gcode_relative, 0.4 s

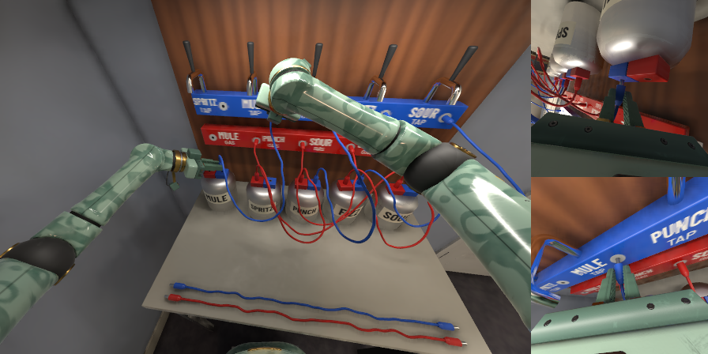R 649 -34 390, 82 10 -57, -13 -93 -34, 15. L 625 161 203, 43 -75 -50, 87 50 1, 15. Base. Camera 134 -1 616, 72 -1 -69, -2 -100 0

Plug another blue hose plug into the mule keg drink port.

T1 G91 G1 X-20.4 Y3.6 Z-0.4 A0.0 B0.0 C0.0 S0.2
T2 G91 G1 X0.0 Y0.0 Z0.0 A0.0 B0.0 C0.0 S0.0
